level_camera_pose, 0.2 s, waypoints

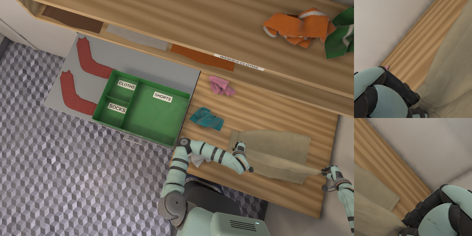R 751 1088 -50, 0 100 0, 35 0 94, 0, tips 12 28 105, 18 39 105, 4 42 106. L 346 1188 70, 0 100 -1, -36 -1 -93, 1, tips 14 -30 105, 18 -44 106, 2 -43 104. Base. Camera 2073, 0 98 21, 100 0 0
R688772238500600500535500594000t500500500i500500500m500500500 L586797268500600499464499407001t500500500i500500500m500500500 B500500500

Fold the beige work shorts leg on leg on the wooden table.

R687771236501600500536499593000t505533484i496480489m501488493 L586796266500600500464500407000t504466482i497524487m502508495 B510500500
